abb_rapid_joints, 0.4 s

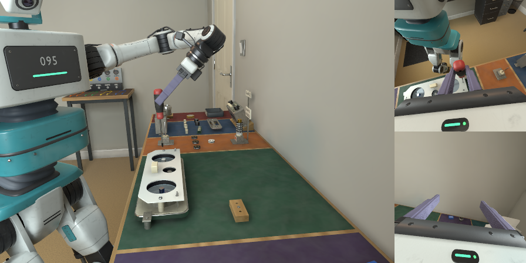R joints 40 53 26 139 -103 83 17, 427 -273 497, 91 41 -7, 42 -90 11, 128. L joints 114 59 -110 98 139 -113 63, 298 279 238, -65 -21 -73, -32 95 1, 32. Torso joints 338. Base. Camera 737 -504 395, -35 89 -29, 93 36 -3
T_ROB_R: MoveAbsJ [40.2,53.5,26.1,139.0,-102.8,82.7,16.9], vmax, fine, tool0;
T_ROB_R: g_MoveTo 128.0;
T_ROB_L: MoveAbsJ [113.7,59.0,-109.7,97.9,139.1,-112.7,62.9], vmax, fine, tool0;
T_ROB_L: g_MoveTo 31.7;
Set_torso [337.7];
Set_base [0.0,0.0,0.0];

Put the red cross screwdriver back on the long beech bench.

T_ROB_R: MoveAbsJ [40.1,53.4,26.2,139.0,-102.8,82.7,16.8], vmax, fine, tool0;
T_ROB_L: MoveAbsJ [114.4,57.7,-108.9,96.0,140.4,-114.1,63.6], vmax, fine, tool0;
T_ROB_L: g_MoveTo 0.3;
Set_base [-0.1,0.0,0.0];
